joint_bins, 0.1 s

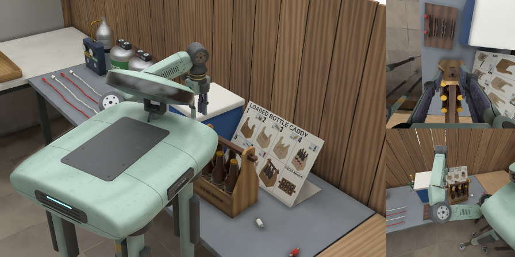R joints -78 114 58 104 57 111 -114, 598 120 345, 2 0 -100, 96 -27 2, 36. Torso joints 618. Base. Camera -787 -701 1261, 73 44 -53, 52 -85 0

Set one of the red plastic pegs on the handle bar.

118 125 127 132 129 126 138 76 127 128 128 128
